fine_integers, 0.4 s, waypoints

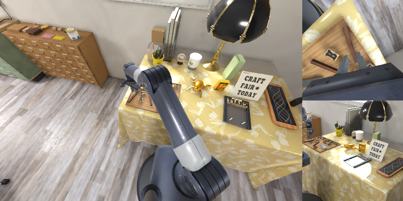R 507 442 55, 0 0 -100, 32 95 0, 27. Base. Camera 10 174 751, 54 15 -83, 26 -96 0
50729,44166,5514,5070,30964,58,2696,0,0,0

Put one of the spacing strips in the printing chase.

50714,44117,2638,5020,30975,53,2696,-3,-5,-3
